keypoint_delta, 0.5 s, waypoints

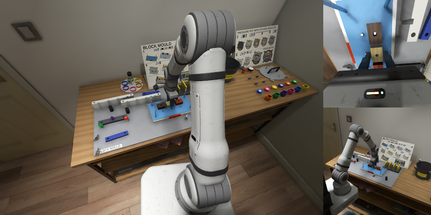R 53 622 550, 1 100 0, -30 0 95, 40. Base. Camera 678, 0 77 63, 100 0 0

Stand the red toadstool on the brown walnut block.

R491466496499499500499499500 B500500500
